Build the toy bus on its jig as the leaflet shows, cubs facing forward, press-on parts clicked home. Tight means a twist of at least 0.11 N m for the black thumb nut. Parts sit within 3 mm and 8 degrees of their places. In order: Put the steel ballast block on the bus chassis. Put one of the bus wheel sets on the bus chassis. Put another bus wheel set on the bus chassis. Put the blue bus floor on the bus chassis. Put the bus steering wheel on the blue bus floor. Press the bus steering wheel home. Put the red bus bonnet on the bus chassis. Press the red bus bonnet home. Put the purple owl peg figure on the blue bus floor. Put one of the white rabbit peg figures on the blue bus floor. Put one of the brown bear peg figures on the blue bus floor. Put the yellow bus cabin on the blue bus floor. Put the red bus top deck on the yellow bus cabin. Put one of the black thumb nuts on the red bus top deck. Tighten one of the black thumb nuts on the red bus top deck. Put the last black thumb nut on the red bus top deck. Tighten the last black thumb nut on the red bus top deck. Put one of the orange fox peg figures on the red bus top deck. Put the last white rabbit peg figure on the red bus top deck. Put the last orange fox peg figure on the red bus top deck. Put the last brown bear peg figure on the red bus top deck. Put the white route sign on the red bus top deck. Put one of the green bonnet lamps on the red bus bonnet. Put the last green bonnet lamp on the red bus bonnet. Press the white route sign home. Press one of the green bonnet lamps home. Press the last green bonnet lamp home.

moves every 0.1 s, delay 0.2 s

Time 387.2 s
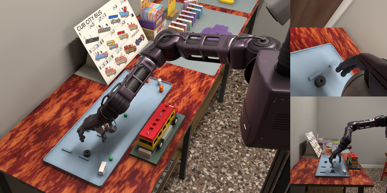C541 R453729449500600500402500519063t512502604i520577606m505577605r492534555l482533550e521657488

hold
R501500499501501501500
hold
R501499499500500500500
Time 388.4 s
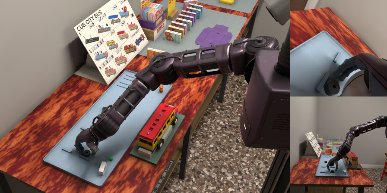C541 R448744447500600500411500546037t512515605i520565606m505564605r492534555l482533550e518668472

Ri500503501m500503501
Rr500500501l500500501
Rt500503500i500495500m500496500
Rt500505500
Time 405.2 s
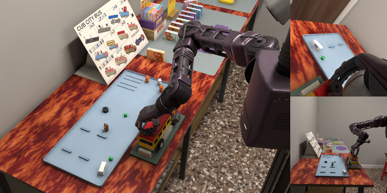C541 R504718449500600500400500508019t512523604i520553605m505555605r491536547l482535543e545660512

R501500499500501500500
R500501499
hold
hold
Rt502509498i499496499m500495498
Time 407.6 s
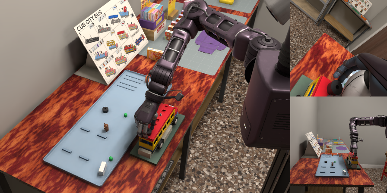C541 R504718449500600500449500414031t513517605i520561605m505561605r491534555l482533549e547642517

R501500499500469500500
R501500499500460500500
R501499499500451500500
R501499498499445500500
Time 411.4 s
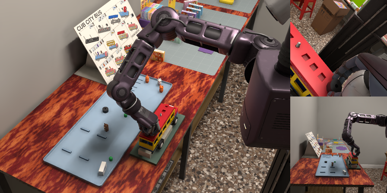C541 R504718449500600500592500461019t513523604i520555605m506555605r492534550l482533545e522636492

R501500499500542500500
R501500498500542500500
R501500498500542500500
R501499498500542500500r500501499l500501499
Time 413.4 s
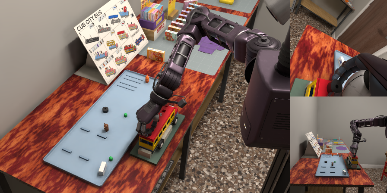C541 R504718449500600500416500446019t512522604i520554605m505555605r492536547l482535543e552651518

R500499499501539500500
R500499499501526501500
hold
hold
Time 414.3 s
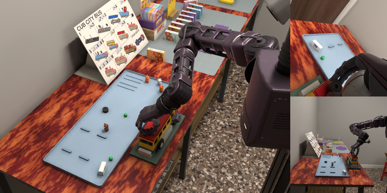C541 R504718449499600500400499508021t513522605i520555605m505556605r492536547l482535543e545661512

Rt500496500i500505500m500504500
hold
Rm500502500r500499504l501498502
Ri500501500r500499503l500498504
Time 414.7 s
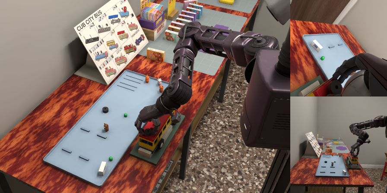C541 R504718449499600500400499508029t512518605i520560605m505560605r492536547l482535543e545661512

R501500499500487499500i500501500m500501500r500498504l500499503
R501499499500467499500r500499504l500500502
R501499499500451500500e521473519
R502499499500445500500r500501503l500500501
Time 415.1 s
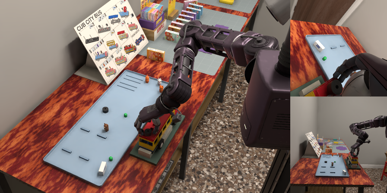C541 R504718449500600500400500498031t512517605i520561605m505561605r492534551l482533546e546660513

R501499499500451500500r500500502l500500501
R499498499499459500500l500500501
R499499498499468500500l501500501
R500499499500473500500l501500501
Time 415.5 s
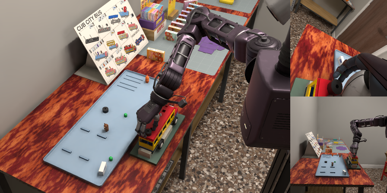C541 R504718449500600501424501435032t512517605i520561605m505561605r492534555l482533548e552650518

R501500499500476500500l500500501e488484494
R500500500500476500500l500500502e493495496
R500500499500475500500
R501500499500471500500
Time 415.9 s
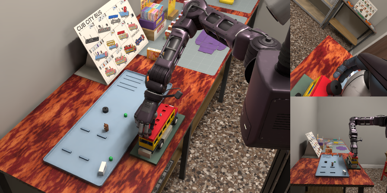C541 R504718449500600500456500410032t512517605i520561605m505561605r492534555l482533549e547641517

R501500499501463500500
R501499498500454500500
R501499498500448500500
R501499498499445500500
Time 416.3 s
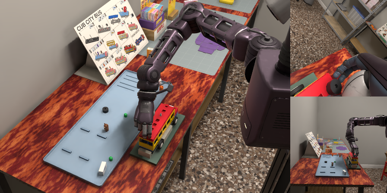C541 R504718449500600501494501400032t512517605i520561605m505561605r492534555l482533550e544644515

R501500499500444500500e468502472
R501500499500444500500e465494467
R501500499501444500500e463481461
R501499499501445500500e465475458
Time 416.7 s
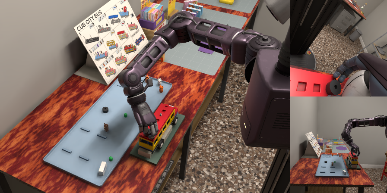C541 R504718449500600500570500429032t512517605i520561605m505561605r492534555l482533550e530647503

R500499500501445501500
R501500500500445500500
R500499500500445500500e477471454
R500499500501445500500e481468455
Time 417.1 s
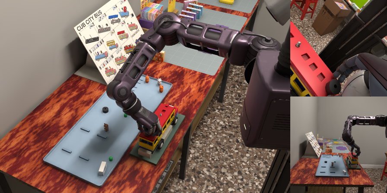C541 R504718449500600499600500495032t512517605i520561605m505561605r492534555l482533550e519640488

R500499499501458501500
R502500499500477500500
hold
R501499500500500500500
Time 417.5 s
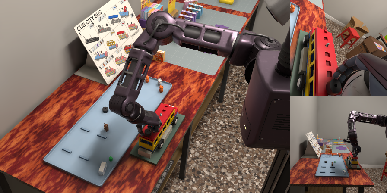C541 R504718449500600500587500550032t512517605i520561605m505561605r492534555l482533550e514632476

hold
Rt500506500i500495500m500495500
hold
Ri500495500m500495500
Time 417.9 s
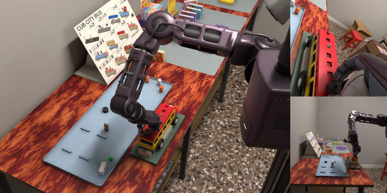C541 R504718449500600500587500550029t512518605i520560605m505560605r492534555l482533550e514632476

Rt500505500i500495500m500495500
R501500499t501500500i500495500m500495500
Rt500501500i500499500m500499500
Rt501507498i499498499m500498498l500500499
Rt501512497i499497499m500497498r500500498l500500498
R500500499500504500500t501514496i499495498m499495498l501500498
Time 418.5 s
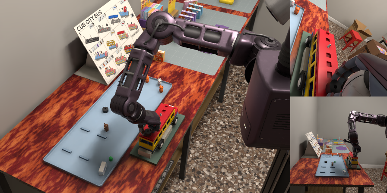C541 R504718449500600500587500550021t512521605i520555605m506555605r492534555l482533550e514632476

R501500499500517500500r500500497l501500498e502502506
R501500500501532500500i499494498m500494498l501500498
R501500500501541500500r500500498l500500498e507504518
R501500500500542500500r500500498l500500498
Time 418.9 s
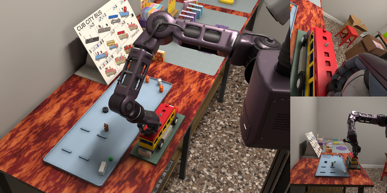C541 R504718449500600500595500530019t512523604i520555605m505555605r492534552l483533547e515633478

R501500499500543501500e511502524
R501500499500542501500r500500498l500500498e515507530
R501500499500542500500e519512534
R501500499499542500500e524516538
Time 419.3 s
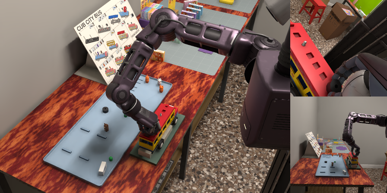C541 R504718449500600501598501480019t511523604i520554605m506555605r492533551l482533546e517634485

R501500499500542500500t503512497r500501498l500501499
R501500499500542501500
R501500498500543500500
R501500499500542500500
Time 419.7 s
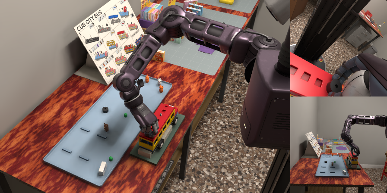C541 R504718449500600501566501425019t512523604i520554605m506555605r492534548l482534544e528638501

R501500499500542500500e528506527
R501500499500542501500r499501499l500501499e529508526
R501500499500542501500
R501500499500540500500
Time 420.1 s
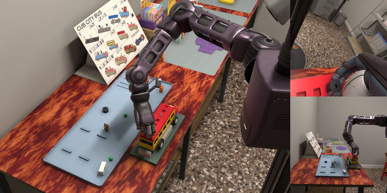C541 R504718449500600501522501402019t513523604i520554605m506555605r492534548l482534544e535639508

R501500499500532500500
R500500498500523500500e514508511
R500500498499516500500
R501500500499514500500
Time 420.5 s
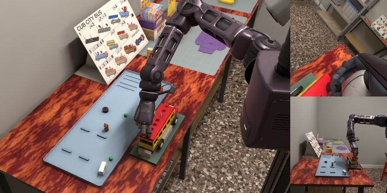C541 R504718449500600501471501404019t512522604i520554605m506554605r491535547l482535543e543637514

R501500499500512500500
R501500498501515500500
R501501498501522500500
R501501499500530500500
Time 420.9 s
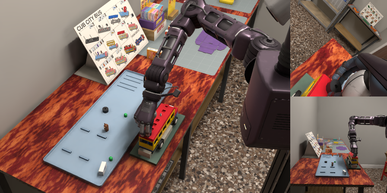C541 R504718449500600500453500412019t512523604i520554605m506554605r491535547l482535543e546640516

R501501499500537500500
R500500499500541500500
R500500499500542501500
R500500499500543501500
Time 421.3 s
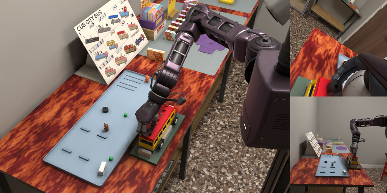C541 R504718449500600501419501441019t512523604i520554605m506555605r491535547l482535543e551650518

R500500499500543500500e486521487
R500500499500543500500
R500500499500532500500
R500500499501516500500
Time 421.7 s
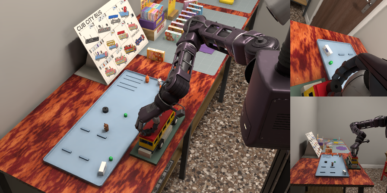C541 R504718449500600500400500494019t512523604i520554605m506555605r491535547l482535543e547658514

R500500499501504500500
R500500499501501500500
hold
hold
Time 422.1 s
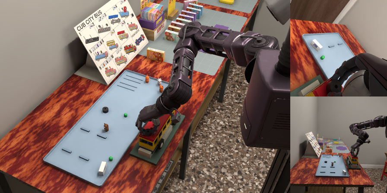C541 R504718449499600500400499509019t512523604i520554605m506555605r491535547l482535543e545661512

Rt502508498i500497499m500496499r500501500
Rt500502500i500499500m500499500r500501500
Rt500498500i500502500m500502500r500499500
Rt500497500i500504500m500504500r500499500
Rt500496500i500505500m500505500
hold
Rm500503500r500500502l500499501
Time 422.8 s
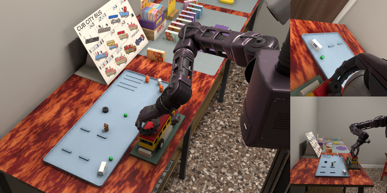C541 R504718449500600500400500509025t512520604i520557605m506558605r491535547l482535543e545661512

Rt501499500i500502500r500499503l500498505
R501500499500494500500r500499506l500499504
R501499499500475500500e513485512
R501498499500457499500l501500501
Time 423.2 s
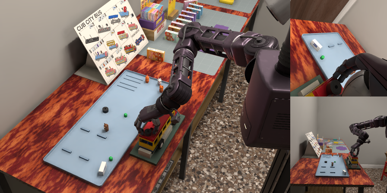C541 R504718449500600500400500509031t512517605i520560605m506561605r492534550l482533546e545661512

R501498500500447499500r500500502l501500501
R501499500500447500500r500500502l500500501
R500499499499455501500l500500501e501473504
R499499498499464500500l500500501
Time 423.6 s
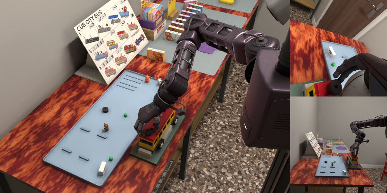C541 R504718449501600501411501454031t513517605i520561605m506561605r492533554l482533548e552651518

R499499498500471500500l500500501
R500499499500474500500l500500501e489483495
R500499500500476500500e494493497
R500500500500476500500e495501497
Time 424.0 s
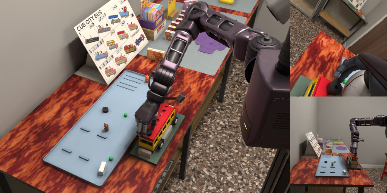C541 R504718449500600501439500420031t513517605i520561605m506561605r492533555l482533549e549643518

R501500499500473500500l501500501
R501501499501467500500
R501499498500457500500
R501499498500449499500
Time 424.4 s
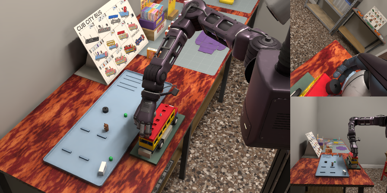C541 R504718450500600501474501404031t513517605i520561605m506561605r492533555l482533550e545643516

R501499498499445499500l500499500
R501499499500445500500e468504473
R501500499500445500500e465497468
R501499499500445500500e464487464
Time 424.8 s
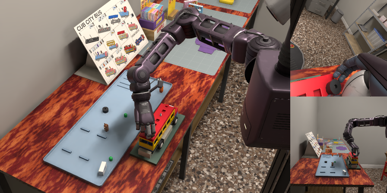C541 R504718449500600500541500409031t513517605i520561605m506561605r492533555l482533550e535648508

R501500499501444500500e464480459
R500500500501445501500e465472455
R500500500501445500500
R501499500501445500500
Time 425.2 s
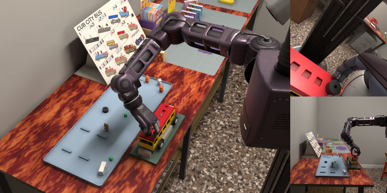C541 R504718449500600500592500461031t513517605i520561605m506561605r492533555l482532550e522641492

R501500500501444500500e482476459
R501499500500451500500e486474463
R501499499500471500500
R501499499500489500500
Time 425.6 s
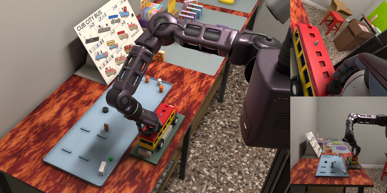C541 R504718450500600500594500534031t513517605i520561605m506561605r492533555l482532550e514632477

hold
hold
Rt500503500i500498500m500498500
Rt500505500i500496500m500495500
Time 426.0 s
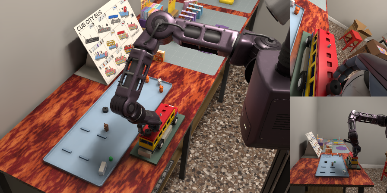C541 R504718450500600500587500550031t513517605i520561605m506561605r492533555l482532550e514631475

Rt500505500i500496500
Rt500505500i500496500m500495500
Rt500499500i500496500m500495500
Rt500499500i500496500m500499500
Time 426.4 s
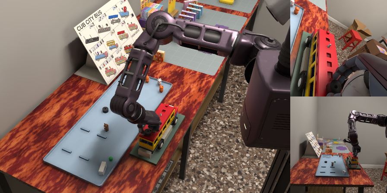C541 R504718449500600500587500549023t513521605i520557605m506557605r492533555l482532550e514631475

Ri500496500
Ri500496500
Rt500505499i499499500m500497499
Rt501510498i499497499m499495498r500501498l500501498
Rt501510498r500500497l501500498
R500500499500511500500i499496498m500494498l501500498
R501500499501527500500r500500498l501500498
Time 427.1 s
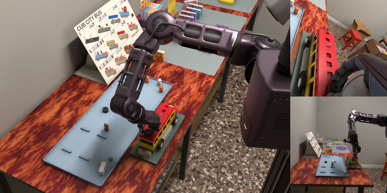C541 R504718450500600500587500549020t513522604i520554605m505555605r492534554l482533549e514631475

R501501499500538500500i499495499r500500498l500500498e506506517
R501501499500541500500r500500498l500500498
R501500499500542500500
R501500499500543500500t501510497r500500498l500501498
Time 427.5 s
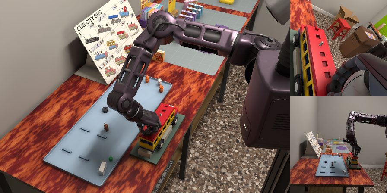C541 R504718450500600500599500515019t512522605i520553605m506555605r492534551l482533546e516633481

R501501499500542501500t501512497i499495498m499494498r500500498
R501501498500542501500i499494498m499493498r500501498l500501498e521514535
R501501498500542500500e526519539
R500501499499542500500r500501499l500501499
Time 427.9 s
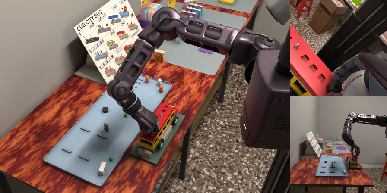C541 R504718449500600501591501458019t512522604i520553605m505555605r492533549l482534544e522636493

R500501499500542500500m500494498r500501499
R500501499500542501500
R500501499500542501500
R500501499500542501500
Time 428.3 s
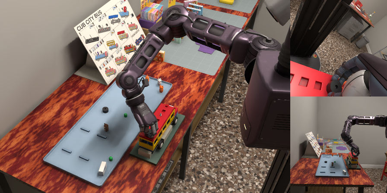C541 R504718449500600501554500416019t512522604i520553605m505554605r492535548l482535543e532640505

R500501499500543500500r499501499
R500501499500542500500
R500501499500535501500e522508517
R500500499500526501500
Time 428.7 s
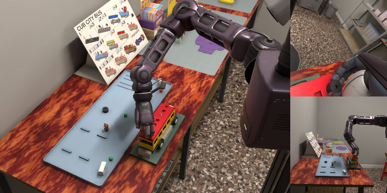C541 R504719449500600501506501400019t512522604i520553605m505554605r492535547l482535543e538638511

R500500500500519501500e515512511
R500500499500514500500
R500501498500513500500t502510498i499496499m500495498
R501501499500513500500t501509498i499497499
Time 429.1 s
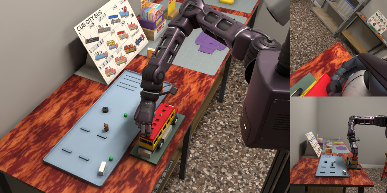C541 R504718449500600500465500406019t512522604i520553605m505554605r491536547l482535543e545640516

R501501499500518500500
R501501499501526500500t502511497i500496499
R501501499501534500500t502512497m500494498
R501501499500539500500t503513497i499495499
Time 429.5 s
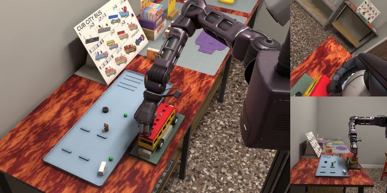C541 R504719449500600500446500416019t511522604i520553605m505554605r491536547l482535543e548643517

R500500499500542501500m500493498
R500500499500543501500t503512497
R500501499500543501500i499494498
R500501499500543500500e482520484
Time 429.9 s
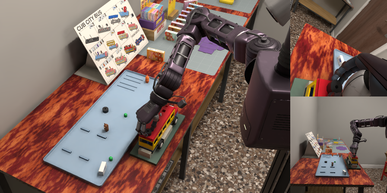C541 R504719449500600501415501448019t512523604i520553605m505555605r491536547l482535543e551651518

R500500499500537500500
R500500499500523500500
hold
R501500499
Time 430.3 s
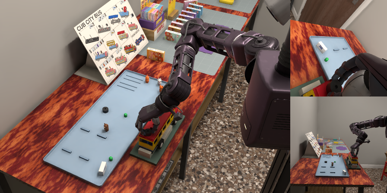C541 R504718449500600500400500505019t512522604i520553605m505554605r491536547l482535543e545660512

Rt501508498i499497499m500495498
Rt501507498m500496498
Rt500503500i500499500m500498500
Rt500499500i500501500m500501500
Rt500497500i500502500m500502500
Rt500496500i500504500m500504500
Rt501495500i500507500m500506500r500500502l500500501
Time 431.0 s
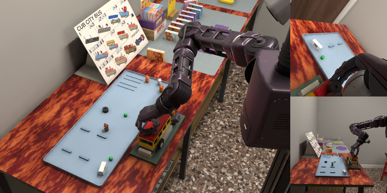C541 R504718449500600500400500508022t512521605i520555605m505556606r491536547l482535543e545660512

Rt501498500i500505500r500499503l500498505
Rr500498506l500499503
R500500499500499500500
R500500499500483500500r500500503l501499502
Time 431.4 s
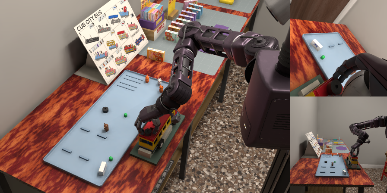C541 R504719449500600500400500508031t513517604i520561605m505562606r491535549l481534546e545660512

R501499499501463500500m500499500r500500502l501499503
R501498500501449500500l501499503e521472519
R502499499500445499500r500500502
R500499499499452499500
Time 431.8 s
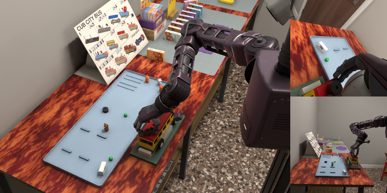C541 R504719449500600501403500477031t513517604i520561605m505562606r491534554l482533549e550655517

R500499498499461500500
R499498499499469500500
R500499499500473500500
R500499500500476500500e490486495
